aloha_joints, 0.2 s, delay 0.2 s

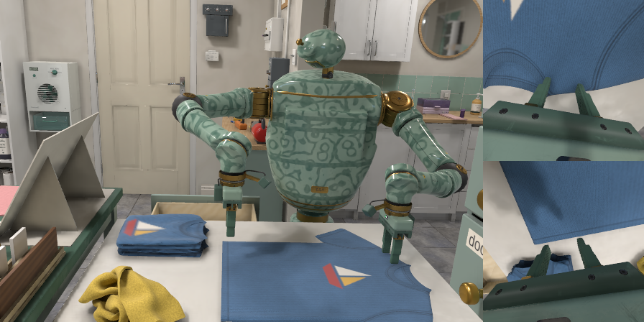R joints 103 44 -105 86 120 -92 -29, 559 -274 888, 1 -1 -100, 99 14 0, 52. L joints 60 28 -57 94 102 -128 14, 509 159 818, -1 0 -100, -99 -12 1, 49. Torso joints 276. Base. Camera 1565 -180 1346, -96 -7 -26, -8 100 3
[1.051, 0.492, -0.987, 1.634, 1.773, -2.227, 0.238, 0.44, 1.798, 0.763, -1.836, 1.501, 2.092, -1.610, -0.500, 0.47, 0.276, 0.000, 0.000, 0.000]

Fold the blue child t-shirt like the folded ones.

[1.051, 0.492, -0.987, 1.634, 1.773, -2.227, 0.238, 0.44, 1.691, 0.751, -1.829, 1.463, 1.988, -1.508, -0.548, 0.47, 0.276, 0.000, 0.000, 0.000]
